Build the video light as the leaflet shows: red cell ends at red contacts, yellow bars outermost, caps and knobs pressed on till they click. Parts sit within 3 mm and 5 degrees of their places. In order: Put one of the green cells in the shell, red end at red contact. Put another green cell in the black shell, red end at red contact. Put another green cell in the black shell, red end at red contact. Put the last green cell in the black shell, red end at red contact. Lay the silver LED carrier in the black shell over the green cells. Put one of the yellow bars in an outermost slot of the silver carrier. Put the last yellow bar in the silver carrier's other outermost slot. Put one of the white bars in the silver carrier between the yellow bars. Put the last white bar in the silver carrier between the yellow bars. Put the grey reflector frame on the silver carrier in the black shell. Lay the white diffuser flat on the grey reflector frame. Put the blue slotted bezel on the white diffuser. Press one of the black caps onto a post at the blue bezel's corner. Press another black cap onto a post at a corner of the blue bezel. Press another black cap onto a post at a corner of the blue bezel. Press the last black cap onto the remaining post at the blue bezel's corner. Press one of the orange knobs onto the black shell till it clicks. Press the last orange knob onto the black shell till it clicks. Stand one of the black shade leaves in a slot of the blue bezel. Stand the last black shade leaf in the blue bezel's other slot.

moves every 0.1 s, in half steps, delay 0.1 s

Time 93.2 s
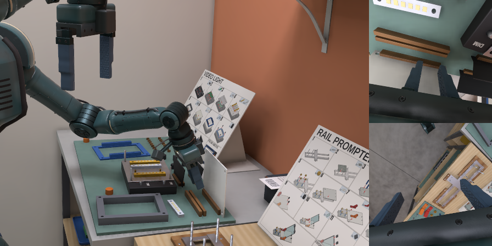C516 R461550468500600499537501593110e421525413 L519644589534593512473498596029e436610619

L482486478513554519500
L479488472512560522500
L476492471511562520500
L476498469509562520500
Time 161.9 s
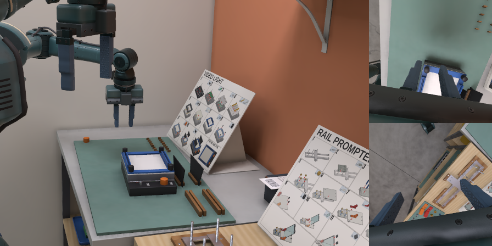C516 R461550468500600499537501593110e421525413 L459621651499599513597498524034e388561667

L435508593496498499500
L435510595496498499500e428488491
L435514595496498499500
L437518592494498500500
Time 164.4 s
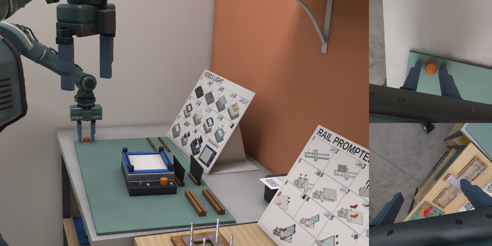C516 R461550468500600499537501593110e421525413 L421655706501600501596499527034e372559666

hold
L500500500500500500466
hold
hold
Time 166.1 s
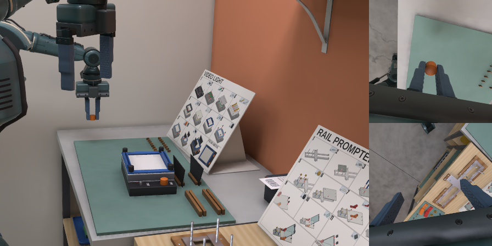C516 R461550468500600499537501593110e421525413 L430628689501600502597499526020e361556663

L551476400
L551482400
L551486398498502500500
L553490400
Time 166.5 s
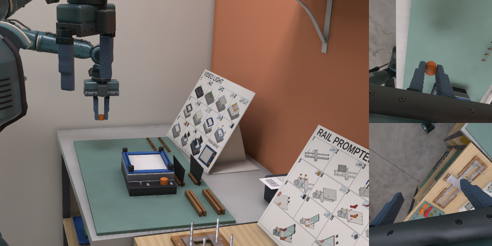C516 R461550468500600499537501593110e421525413 L441623668500600501597499525020e366556665

L553494400500502500500
L551496400
L551500398
L553504398
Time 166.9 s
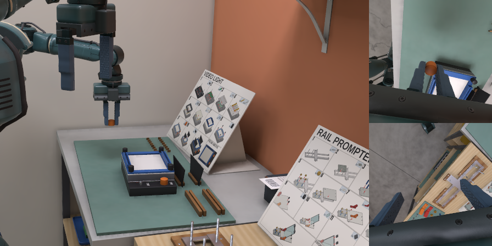C516 R461550468500600499537501593110e421525413 L452621647500600501597499524020e379559667

L553506400
L553510400
L551514400500502500500e602516478
L549520401
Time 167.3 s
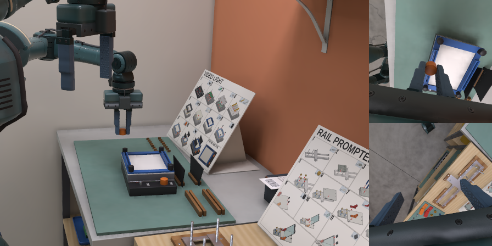C516 R461550468500600499537501593110e421525413 L463622626500600501597499524020e399563665

L550526403500502498500
L548540405
L543552417498502499500
L533568434
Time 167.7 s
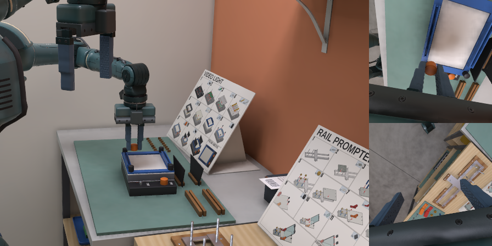C516 R461550468500600499537501593110e421525413 L475629603500600501597499522020e424570655

L522570457500502500500
L510560481500502500500
L503538495
hold
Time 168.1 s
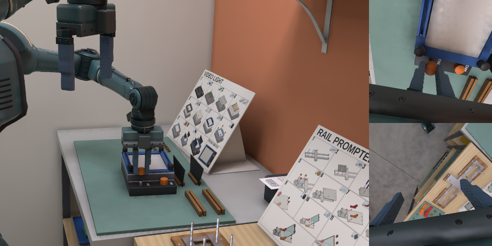C516 R461550468500600499537501593110e421525413 L479641595500600501598500521020e429575651

hold
hold
hold
L500510498
L499520496
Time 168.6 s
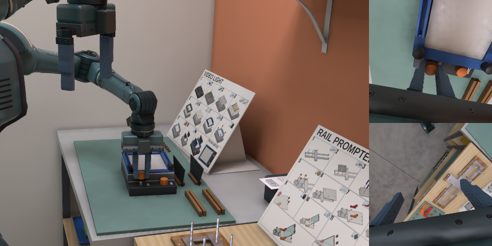C516 R461550468500600499537501593110e421525413 L479643595500600501598499521020e429576651

L499526496
L500522498
L500520500500500498500
L500514500e500500500
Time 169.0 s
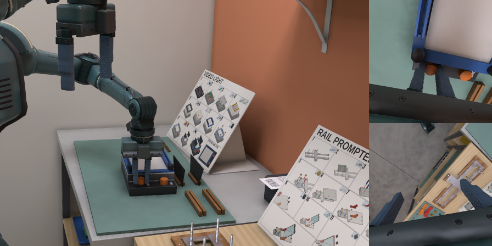C516 R461550468500600499537501593110e421525413 L478648595500600501598500521020e429578650

L498516500e502498500
L498520500
L498522500
hold
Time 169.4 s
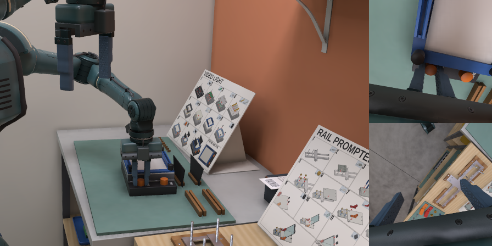C516 R461550468500600499537501593110e421525413 L478648595501600501598498521020e430577650

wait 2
L500514500
L500508500
L500502500
L500498500
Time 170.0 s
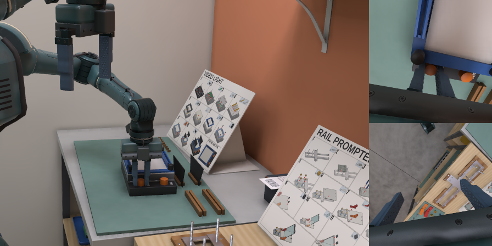C516 R461550468500600499537501593110e421525413 L478648595501600500598499521020e430577650

L500496500
hold
hold
L500496500500500500510
L500496500500500500508
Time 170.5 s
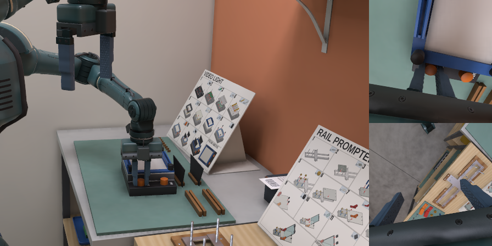C516 R461550468500600499537501593110e421525413 L478648595501600500598499521020e429577650

hold
hold
L500492500
L500474500
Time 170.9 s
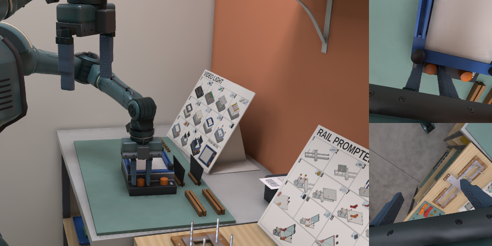C516 R461550468500600499537501593110e421525413 L478648595501600500598499521028e429577650

L508450506500500500490
L520428514500498502500
L538422528
L560430543499498502500
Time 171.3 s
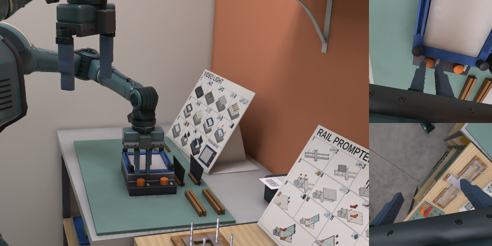C516 R461550468500600499537501593110e421525413 L480638596501600500598499522018e429573651

L578448555499496502500
L587464560499496502500
L590480564501498504500
L593492565500498502500e541490465
